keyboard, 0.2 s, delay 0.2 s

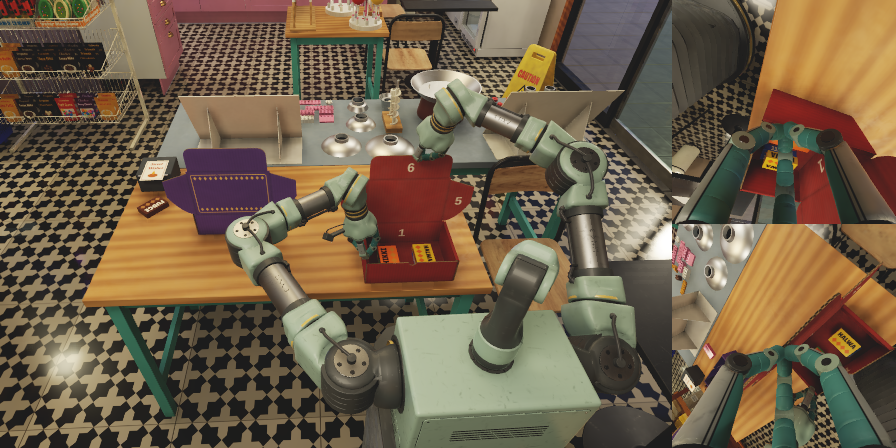R 238 656 997, -10 88 46, 20 47 -86, 0, tips 0 -7 147, 6 4 147, -6 4 147. L 93 885 856, 21 98 1, -78 16 60, 0, tips 0 7 146, 3 -3 146, -8 -3 147. Base. Camera 985, 1 67 74, 100 -1 0

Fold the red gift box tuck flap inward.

R> f5 s8 i1 q1 z18 thumb 0 18 -13 index -22 -12 -20 middle 22 -13 -20 L> z7 thumb 0 6 4 index 8 -5 8 middle -8 -4 8
